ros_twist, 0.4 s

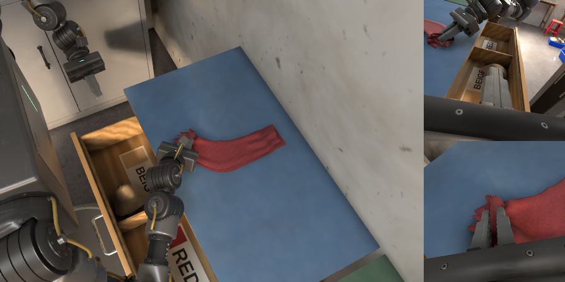R 470 51 818, 58 63 -52, 73 -68 0, 9. L 275 256 906, 8 -96 -26, -100 -9 0, 0. Base. Camera 242 -523 1926, 23 43 -87, 91 -42 4

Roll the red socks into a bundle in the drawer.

right_twist: {linear: {x: 0.001, y: -0.003, z: 0.006}, angular: {x: -0.02, y: 0.00, z: 0.00}}
right_gripper: {position: 0.005}
left_twist: {linear: {x: 0.000, y: 0.000, z: 0.000}, angular: {x: 0.00, y: 0.00, z: 0.00}}
left_gripper: {position: 0.000}
cmd_vel: {linear: {x: 0.000, y: 0.000}, angular: {z: 0.000}}
